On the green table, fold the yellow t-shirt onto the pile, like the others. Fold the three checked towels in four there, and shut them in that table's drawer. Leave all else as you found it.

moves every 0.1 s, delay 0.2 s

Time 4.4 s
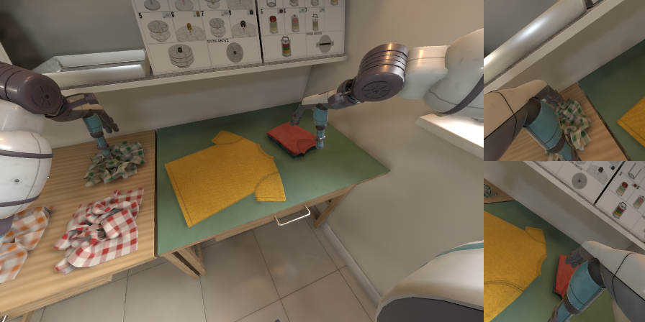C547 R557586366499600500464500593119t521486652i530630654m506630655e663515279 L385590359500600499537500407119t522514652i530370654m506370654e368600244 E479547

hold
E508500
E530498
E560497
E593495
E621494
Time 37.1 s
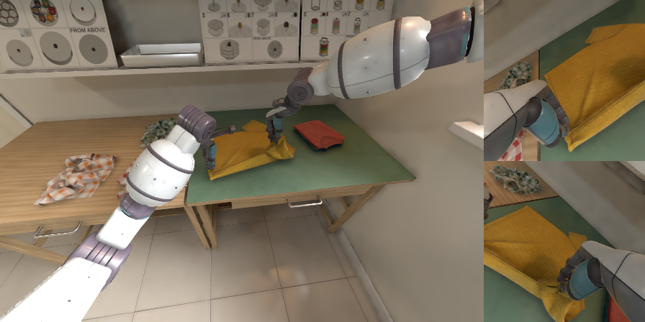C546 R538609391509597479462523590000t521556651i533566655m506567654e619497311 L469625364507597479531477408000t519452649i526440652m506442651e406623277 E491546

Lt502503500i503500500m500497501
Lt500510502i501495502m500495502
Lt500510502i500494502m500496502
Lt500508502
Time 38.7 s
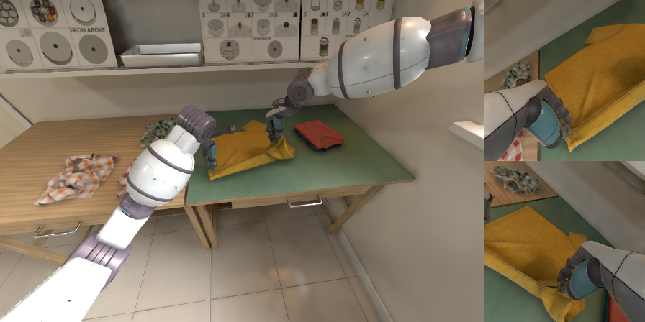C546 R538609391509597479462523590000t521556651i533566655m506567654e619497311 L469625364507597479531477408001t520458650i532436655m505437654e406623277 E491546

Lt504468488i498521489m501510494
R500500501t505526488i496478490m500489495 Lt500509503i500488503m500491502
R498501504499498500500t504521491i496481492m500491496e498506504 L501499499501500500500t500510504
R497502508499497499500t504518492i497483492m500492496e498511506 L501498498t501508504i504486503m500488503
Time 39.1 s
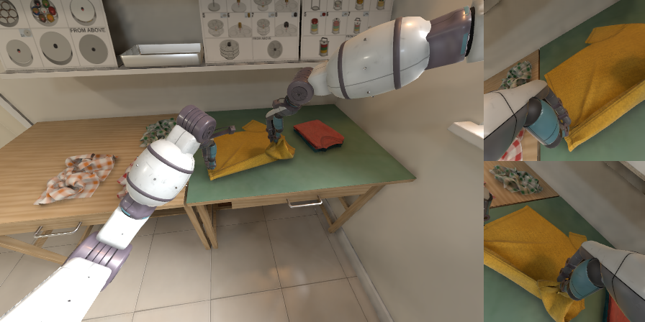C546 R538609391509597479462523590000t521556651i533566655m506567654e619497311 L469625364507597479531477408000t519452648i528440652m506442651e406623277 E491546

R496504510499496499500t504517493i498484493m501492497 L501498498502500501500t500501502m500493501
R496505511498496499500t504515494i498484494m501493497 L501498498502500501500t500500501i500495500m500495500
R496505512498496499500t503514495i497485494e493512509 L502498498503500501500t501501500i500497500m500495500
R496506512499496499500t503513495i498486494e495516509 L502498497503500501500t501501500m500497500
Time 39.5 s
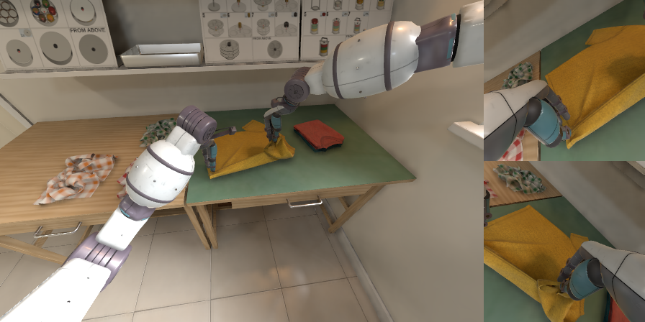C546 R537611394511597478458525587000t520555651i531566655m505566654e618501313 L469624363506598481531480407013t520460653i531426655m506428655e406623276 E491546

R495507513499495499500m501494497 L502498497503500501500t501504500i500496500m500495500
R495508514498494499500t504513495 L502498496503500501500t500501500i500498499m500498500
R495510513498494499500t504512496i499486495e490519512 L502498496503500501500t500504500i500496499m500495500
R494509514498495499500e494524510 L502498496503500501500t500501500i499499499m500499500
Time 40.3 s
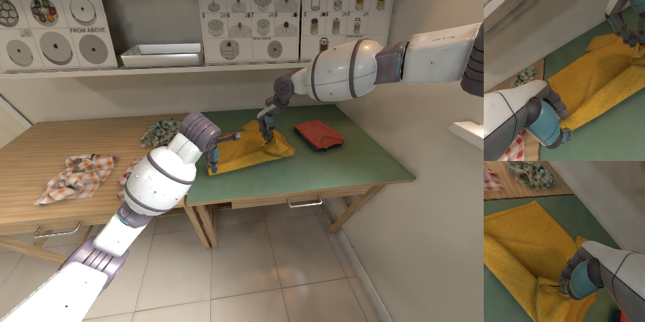C546 R533618406518595474446532578000t519555652i530567655m505566654e610515322 L471623360503599490532490406025t521465653i530419654m506419654e404624274 E491546

R496512509498496498500 L503499496503500501500t501505500i500495500m500496500
R496511508499496498500 L502499496503500501500t501502500i500499500m500498500
R496511507499496499500 L502499496503500501500t500505500i500495500m500495500
R497510506499497499500 L502500497502500501500t500502500i500499500m500498500
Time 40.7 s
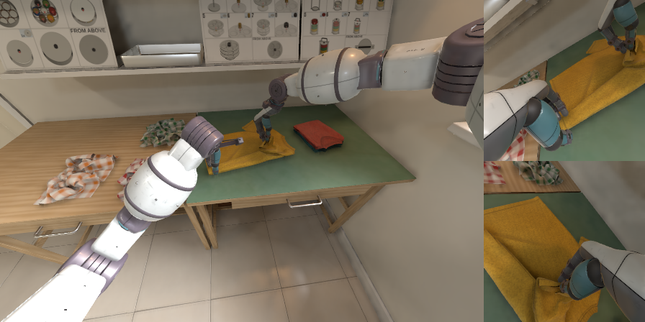C546 R531623410522594472442535573000t520555652i530567655m506567654e605520326 L472622359502600496532495405033t521469653i530415654m506415655e404625272 E491546

R497510505499498499500 L502500497502500501500t500505500i500495500m500495500
R498510504499498499500 L502500497t500507500i500493500m500493500
R499506503 L501500498501500500500
hold
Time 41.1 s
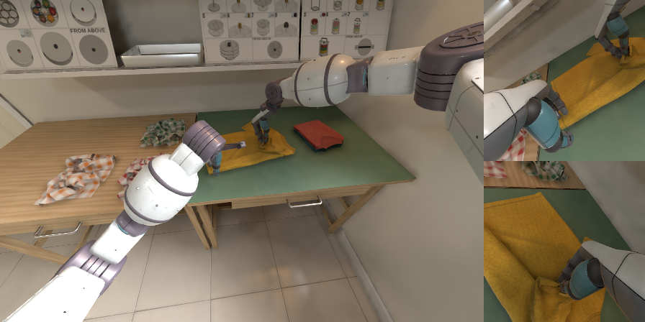C546 R530627412524593472439537570000t520555652i530567655m506567654e600524329 L473622358500600499532499405041t521473653i530411654m506411655e403625271 E491546

hold
hold
hold
hold
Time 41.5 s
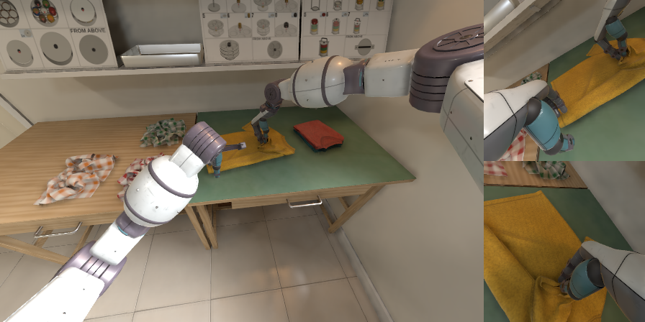C546 R529628413525593472439538570000t520555652i530567655m506567654e599526330 L473622357500600500532500405052t521478653i530406654m506406655e403626271 E491546

R499499501t503511496
R498499502t503507497i500490496m501496498
R498499503t502497500i500498498m500501499e499505501
R498499503t502494502i500500499m500501500e501507500
R499500502t502490502i499504499m500504500e502508500
R498498503i499502500
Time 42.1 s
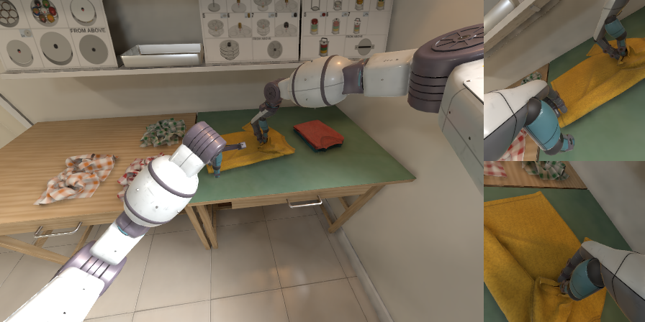C546 R529627414525593472439537570000t520554651i531567655m506567654e598526330 L473622357500600500532500405052t521478653i530406654m506406655e403626271 E491546

R498500502t501491501i499506500m500505501
R497498503t500498500i500502500m500501500e500505500
R497499502t500497500i500504500m500504500e501508500
R499500502t500496500i500506500m500506500e501507500
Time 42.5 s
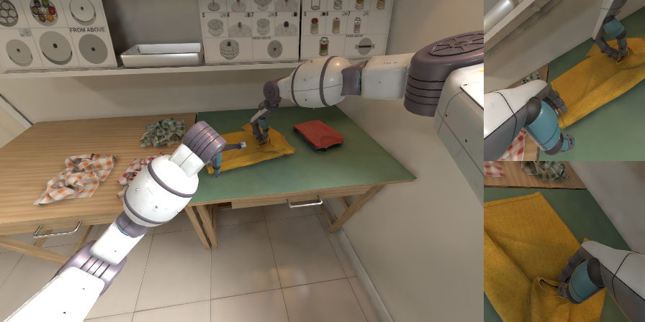C546 R528627415525593472439538570007t522544654i529571655m506571654e598528330 L473622357500600500532500405052t521478653i530406654m506406655e403626271 E491546

Rt500492500i500509500m500510500e500502500
Rt500491500i500509500m500509500
hold
R499500500500499500500m500503500
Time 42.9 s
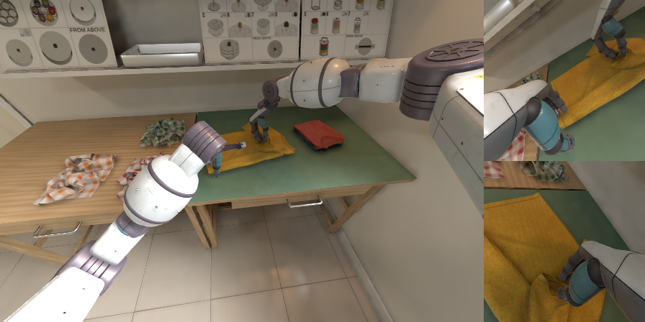C546 R527627415525593472439538570018t521539654i529577654m506577655e598531330 L473622357500600500532500405052t521478653i530406654m506406655e403626271 E491546

hold
hold
hold
hold
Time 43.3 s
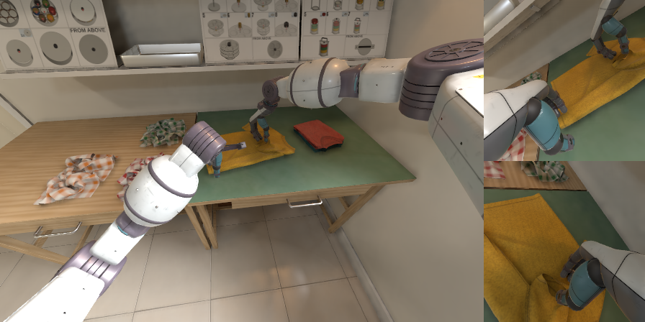C546 R527627415525593472438538569030t521532654i530583655m506584655e598531330 L473622357500600500532500405052t521478653i530406654m506406655e403626271 E491546

R500495502503502502500t500499500i500501500m500501500 L497498508i500501500m500501500
R499490504506504505500 L494497516t500499500
R498487505507504506500t500497500i500504500m500503500 L491497522500501501500
R496489506508504507500t500499500i500501500m500501500 L489498526i500501500m500501500
R494494508510505508500t500496500i500504500m500504500 L486498530t500498500e496489510
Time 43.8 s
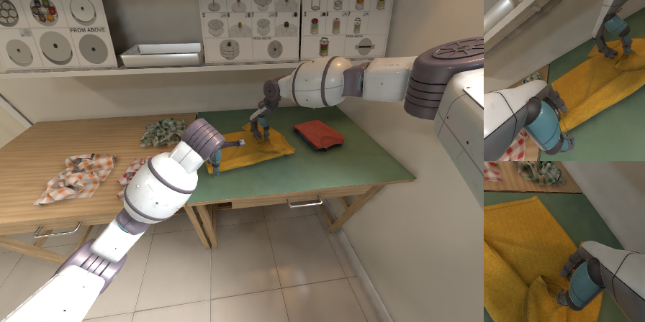C546 R527625416521595475439532572032t521532653i530584655m506584655e601529329 L472621361500600500532500405052t521478653i530406654m506406655e403625272 E491546

R493498509510505508500t500499500i500501500m500501500 L485500532t501494500i500504500m500502500e496489510
R490500509509504507500t500496500i500504500m500504500 L484501532t500501500i500499500m500501500e497490509
R489502509509504507500t500499500i500501500m500501500 L484502530t500496500i500503500m500502500e497492507
R490503509508504506500t500496500i500504500m500504500 L485502527t500501500i500500501m500501500e497493506
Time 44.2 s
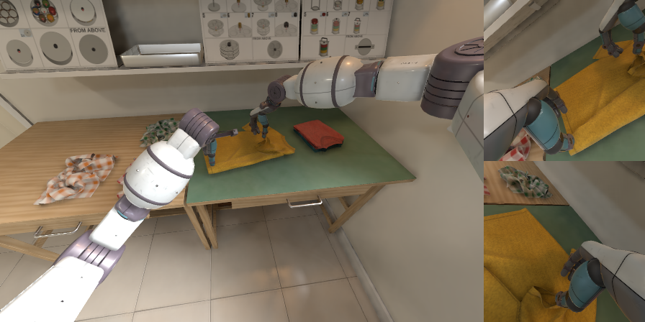C546 R524622420510599487442516580038t521529653i530587655m506587655e606528327 L466621373499600499531499405048t521476653i530407654m506407655e402620277 E491546

R491502507507502505500 L488503521i500501500e498495504
Ri500502500 L493502512
R499501501
hold
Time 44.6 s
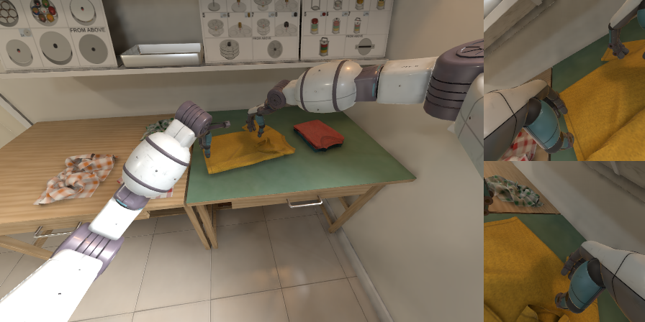C546 R519622424501600499445501583044t521526653i530591655m506591655e607528326 L460622385499600499531499405045t522474653i530409655m506409654e401617280 E491546

hold
B501500500
B510499500
B525497500
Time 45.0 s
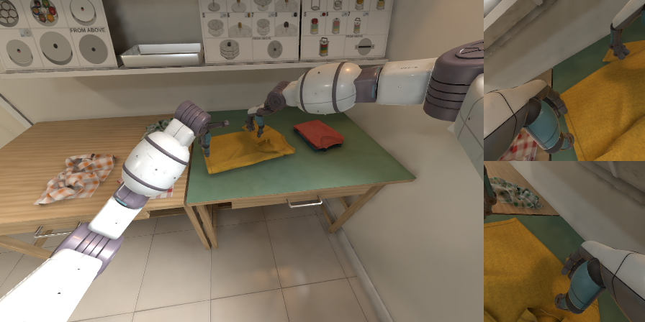C546 R519623425500600500445500583046t521525653i530591655m505592655e607529326 L459622386499600500531500405046t521475653i530409654m506409654e401617280 E491546

B539495500
B546495499
B543495499
B530497500
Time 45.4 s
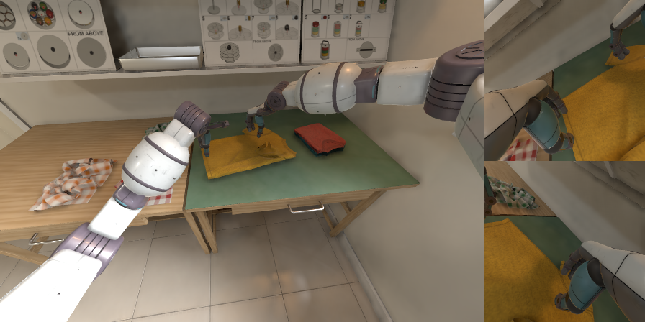C545 R519622425500600501445500583046t521525653i530591655m506592655e607529328 L459621386499600501531501405046t521475653i530409654m506409654e401617282 E491546

B513499500
hold
hold
hold
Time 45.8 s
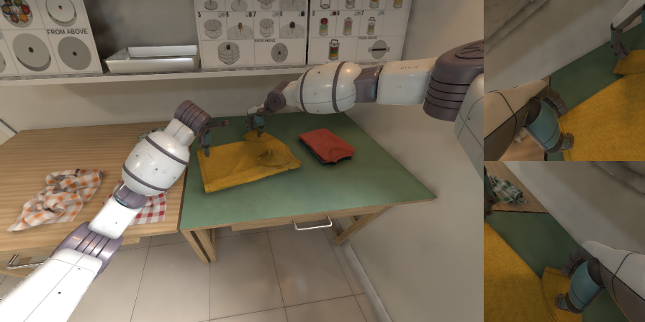C546 R519624424500600499445501583046t521525653i530591655m505592655e607528324 L459623385499600499531499405046t521475653i530409654m506409654e401616278 E491546

hold
hold
hold
hold
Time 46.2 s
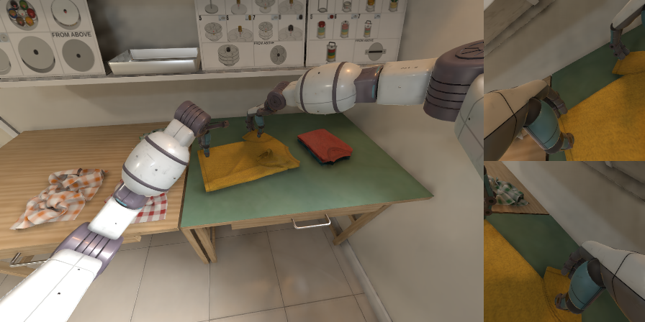C546 R519623425500600500445500583046t521525653i530591655m505592655e607529326 L459622386499600500531500405046t521475653i530409654m506409654e401617280 E491546

hold
hold
hold
Le488489503
